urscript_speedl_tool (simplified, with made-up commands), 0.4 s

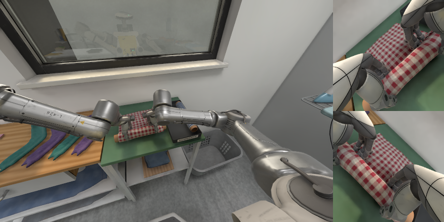R -72 487 426, 7 98 -21, -51 22 83, 40, tips 14 23 134, 25 81 136, 6 78 135, -11 74 132. L -205 487 380, 7 98 -20, 13 -21 -97, 39, tips 14 -24 134, 25 -81 136, 6 -78 135, -11 -75 132. Base. Camera 510, 0 64 77, 100 0 0

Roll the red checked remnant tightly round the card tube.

right: speedl(in_tool([0.009, -0.056, -0.022, 0.53, 0.11, 0.01]), a=5)
right: rq_move(192)
right: set_thumb([0.000, 0.000, 0.000])
right: set_index([0.000, 0.000, 0.000])
right: set_middle([0.000, 0.000, 0.000])
right: set_ring([0.000, -0.002, 0.000])
left: speedl(in_tool([0.013, 0.052, -0.022, -0.53, 0.10, 0.00]), a=5)
left: rq_move(195)
left: set_thumb([0.000, 0.000, 0.000])
left: set_index([0.000, 0.000, 0.000])
left: set_middle([0.000, 0.000, 0.000])
left: set_ring([0.000, 0.000, 0.000])
set_base([0.000, 0.000, 0.000])
